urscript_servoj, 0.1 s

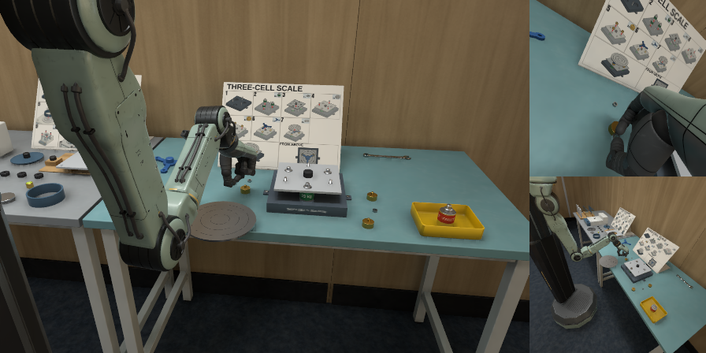R joints -44 8 112 -9 -83 13, 469 362 894, 0 0 -100, 87 50 0, 0, tips 23 42 128, 24 68 131, 8 54 77, -13 51 69. Torso joints 675. Base. Camera 19 -536 1405, 47 77 -44, 86 -52 0
servoj([-0.7741, 0.1342, 1.9461, -0.1543, -1.4562, 0.2216])
rq_move(254)
set_thumb([0.023, 0.042, 0.128])
set_index([0.024, 0.068, 0.131])
set_middle([0.008, 0.054, 0.077])
set_ring([-0.013, 0.051, 0.069])
set_torso([0.675])
set_base([0.000, 0.000, 0.0000])

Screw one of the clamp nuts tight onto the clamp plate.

servoj([-0.6616, 0.1850, 1.9263, 0.0540, -1.4718, -0.0822])
rq_move(255)
set_thumb([0.023, 0.046, 0.126])
set_index([0.025, 0.064, 0.129])
set_ring([-0.013, 0.050, 0.070])
set_base([0.000, 0.000, -0.0002])
